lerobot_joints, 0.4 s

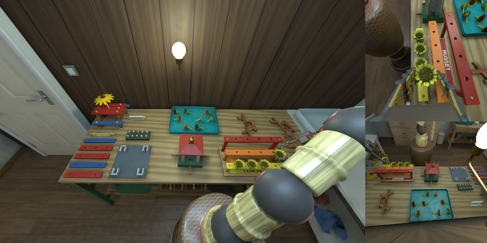R joints 79 23 29 75 17 77 -153, 212 -513 213, 19 44 -88, 92 -40 1, 56. Torso joints 236. Base. Camera 47 155 927, 63 -23 -74, -35 -94 0
{"j1.pos": 78.7, "j2.pos": 22.9, "j3.pos": 29.2, "j4.pos": 75.4, "j5.pos": 16.6, "j6.pos": 76.8, "j7.pos": -152.6, "grip.pos": 42, "t1.pos": 236.3, "forward.pos": 0.0, "left.pos": 0.0, "turn_left.pos": 0.0}

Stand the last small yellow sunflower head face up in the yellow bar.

{"j1.pos": 81.9, "j2.pos": 29.6, "j3.pos": 28.2, "j4.pos": 70.5, "j5.pos": 16.1, "j6.pos": 81.9, "j7.pos": -157.3, "grip.pos": 39, "t1.pos": 236.4, "forward.pos": 0.0, "left.pos": -0.2, "turn_left.pos": 0.0}
